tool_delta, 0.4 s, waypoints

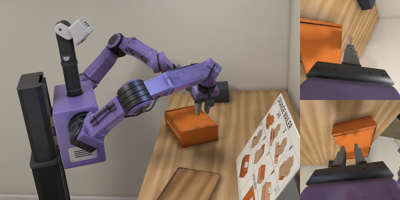R 152 599 1380, -10 91 41, -97 0 -24, 28. L 125 563 1534, 61 73 31, 73 -67 12, 0. Base. Camera 742, -3 36 93, 100 10 0

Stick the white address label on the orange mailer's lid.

R500500500 L433476466501505494499 B500500500
